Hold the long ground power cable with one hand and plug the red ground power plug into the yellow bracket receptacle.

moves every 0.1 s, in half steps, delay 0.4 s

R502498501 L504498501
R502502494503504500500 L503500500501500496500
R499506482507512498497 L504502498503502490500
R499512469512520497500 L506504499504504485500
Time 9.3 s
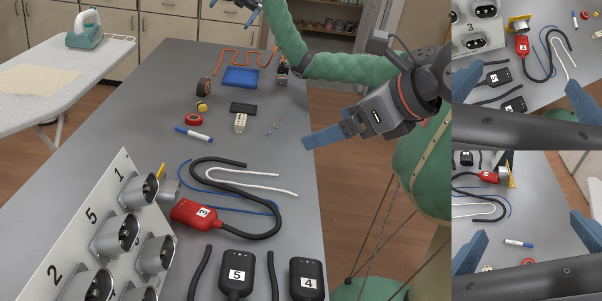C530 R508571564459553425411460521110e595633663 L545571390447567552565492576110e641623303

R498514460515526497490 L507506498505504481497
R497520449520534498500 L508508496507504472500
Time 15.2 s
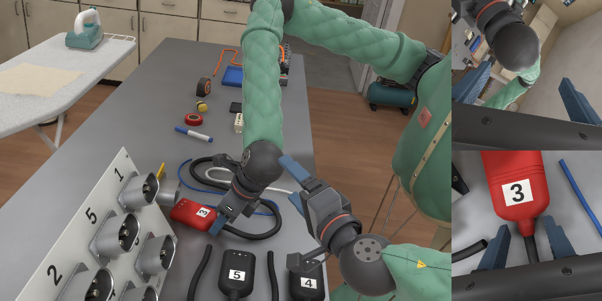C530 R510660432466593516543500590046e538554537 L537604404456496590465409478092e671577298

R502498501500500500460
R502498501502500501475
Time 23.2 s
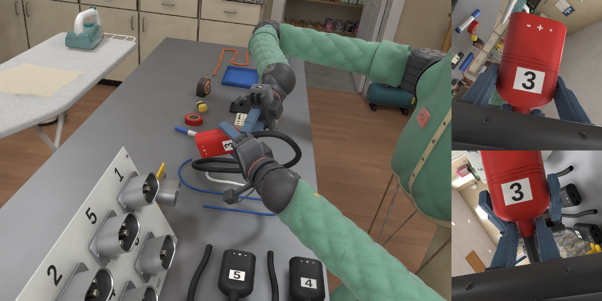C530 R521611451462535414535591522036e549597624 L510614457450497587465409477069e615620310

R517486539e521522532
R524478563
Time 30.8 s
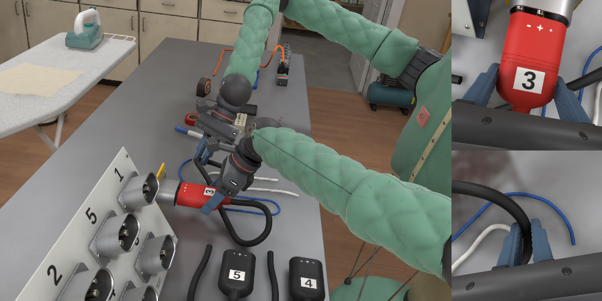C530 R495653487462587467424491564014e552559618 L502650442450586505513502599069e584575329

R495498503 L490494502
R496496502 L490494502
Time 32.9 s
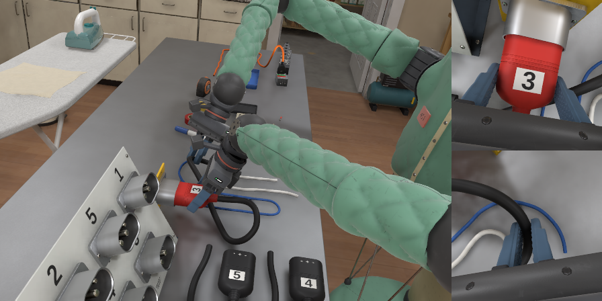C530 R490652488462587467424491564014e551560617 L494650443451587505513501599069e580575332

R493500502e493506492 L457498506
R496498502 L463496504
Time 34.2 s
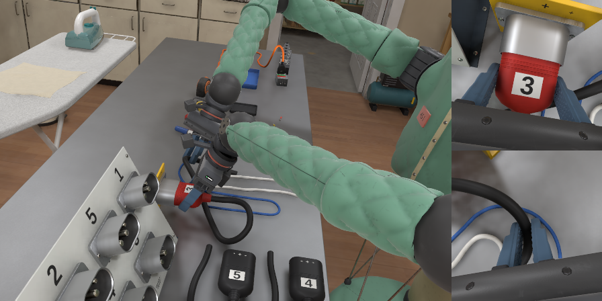C530 R488653488463587467424491564014e551560617 L490650443452587504513503599069e578574335

R503498503 L504496501
L507496501
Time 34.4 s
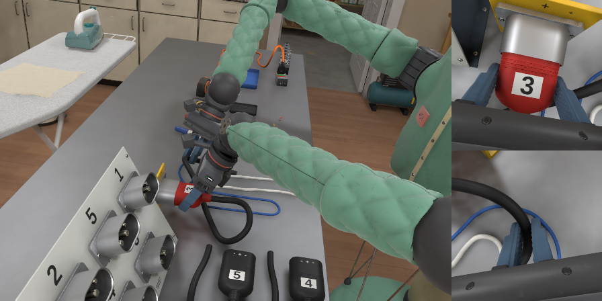C530 R487653489463587467424491564014e551559617 L490650443451587504513503599069e578574334

R503496503 L509496502
L510496500
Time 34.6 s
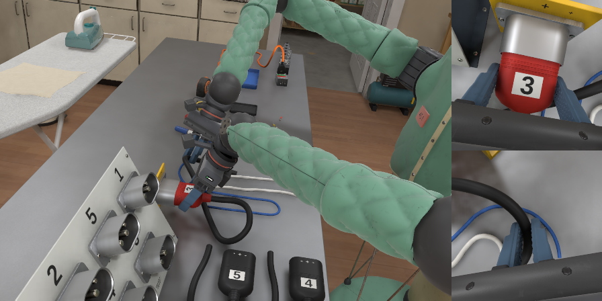C530 R488652488462587467424491564014e551559617 L490650443451587504513503599069e578574334

hold
hold
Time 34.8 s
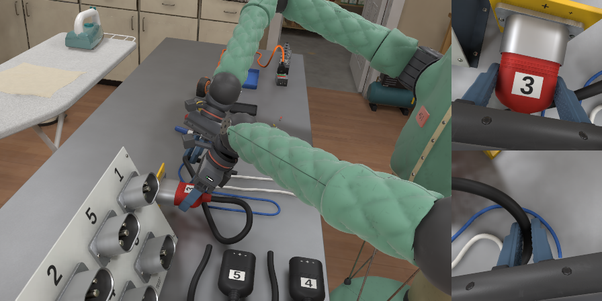C530 R488653488462587467424491564014e551559617 L490650443450587504513503599069e578575334

R504504501 L507496501
R503514500
R503518500
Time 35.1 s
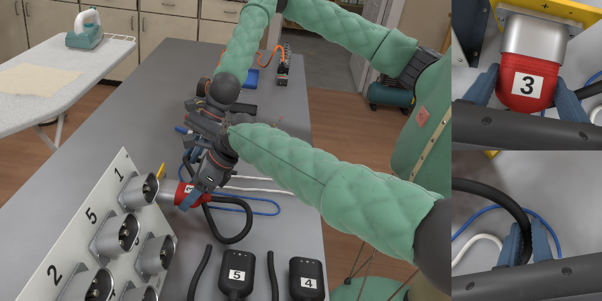C530 R488653488462587467424491564014e551559617 L490650443450587504513503599069e579575334

R502516501500500500522 L506496499499502502520
R503508503
hold
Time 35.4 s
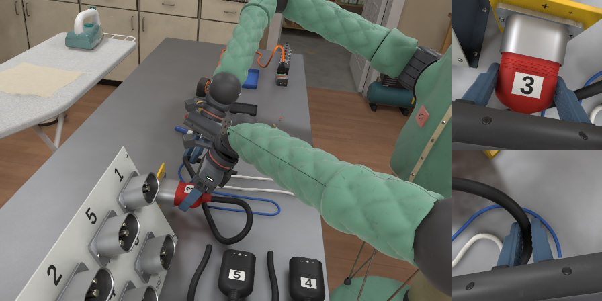C530 R488653488462587467424491564014e551559617 L490650443450586504513503599069e579575334

hold
R502496501 L503496503
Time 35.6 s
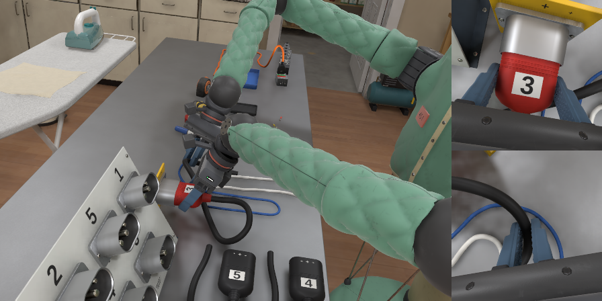C530 R488655488462587467424491564014e550561617 L490650443450586504513503599069e579575334

R505488507 L506488502
R511472512e506490505 L514474501
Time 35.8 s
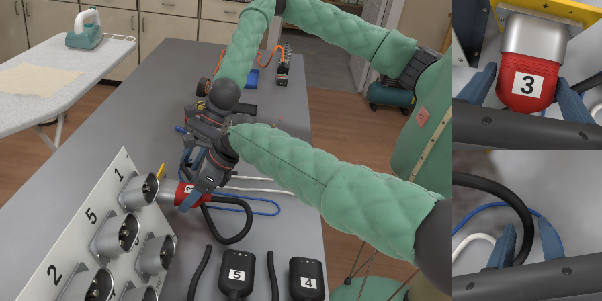C530 R488657488462587467424491564036e550562617 L490650443450586504513503599088e579575334

R523446519e518476519 L528450500e511478496
R531422525e527468530 L538428500
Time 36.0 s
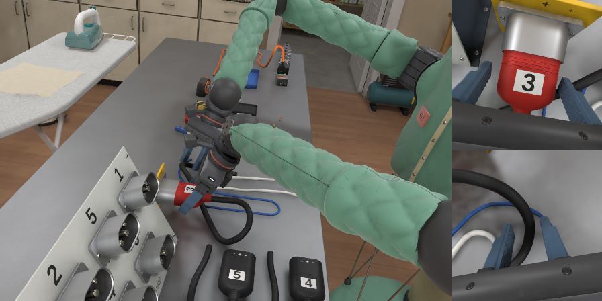C530 R488657488462587467424491564036e550562617 L490650443449586504514503599089e579575333

R535402530e534462535 L541406500
R533392529e538456533 L541396500
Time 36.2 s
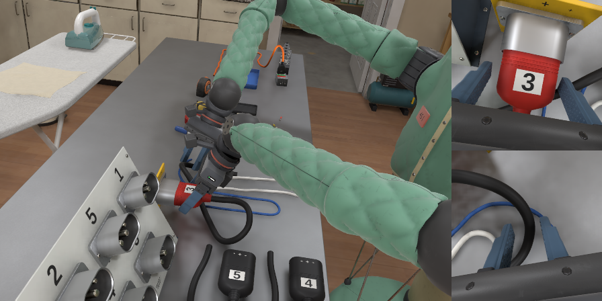C530 R488656489462587468424491564036e550562617 L490650443449586504514503599089e579575333

R528396525e536460529 L534400499
R525406523e531468525 L530412498
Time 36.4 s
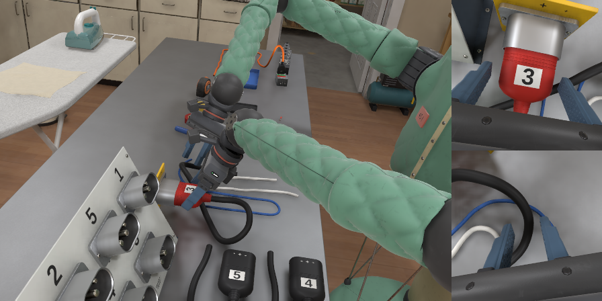C530 R489653490462587468424491564036e553558619 L492647443449586504514503599089e581572332

R519432515e520480516 L521436499
R510460510e509492508 L513462503
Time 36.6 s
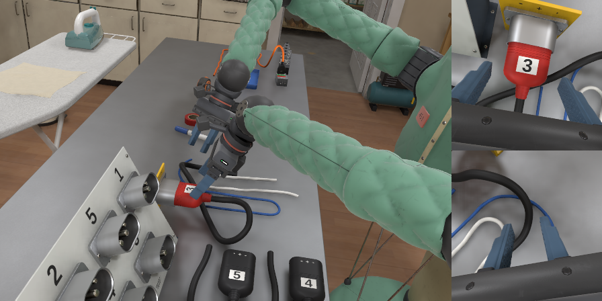C530 R494642493462587467424491564036e557554624 L497636443449586504514503599089e584568331

R503482505 L506482502
R503492503
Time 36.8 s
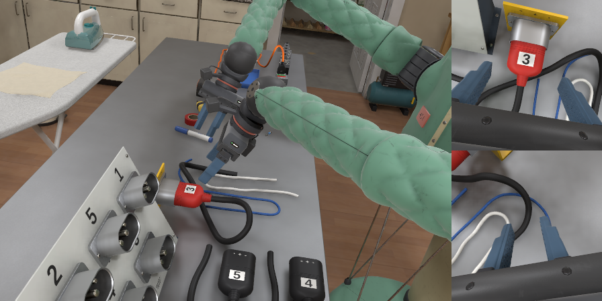C530 R497631496462587467424491564036e562548627 L501626442449586504514503599089e588564329

hold
hold
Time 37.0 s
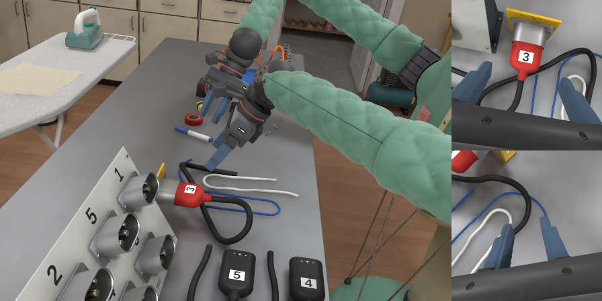C530 R499623498462587467424491564036e565545630 L503618442449586504514503599089e590561328

hold
hold
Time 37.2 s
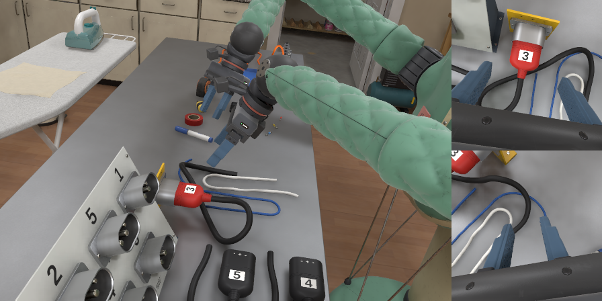C530 R499621498462587467424491564036e566545630 L504617442449586504514503599089e590560328

hold
hold
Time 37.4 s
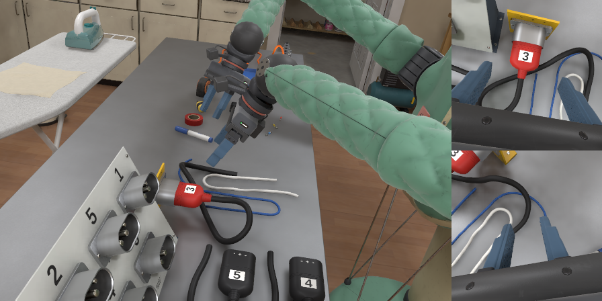C530 R499621498462587467424491564036e566544630 L504616442450586504514503599089e590560328

hold
hold
